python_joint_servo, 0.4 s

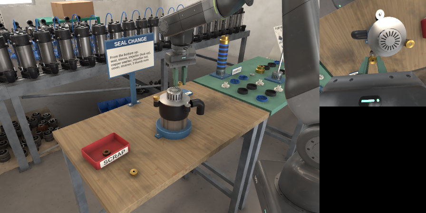R joints 34 33 78 0 69 -157, 446 -345 181, 0 0 -100, 84 54 0, 23. Torso joints 376. Camera 400 492 534, 13 -86 -49, -99 -15 -1
arm.servo_j([0.602, 0.583, 1.361, -0.001, 1.198, -2.740])
arm.gripper.move(0.023)
torso.move(0.376)

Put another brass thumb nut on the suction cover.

arm.servo_j([0.598, 0.583, 1.369, -0.005, 1.188, -2.739])
arm.gripper.move(0.000)
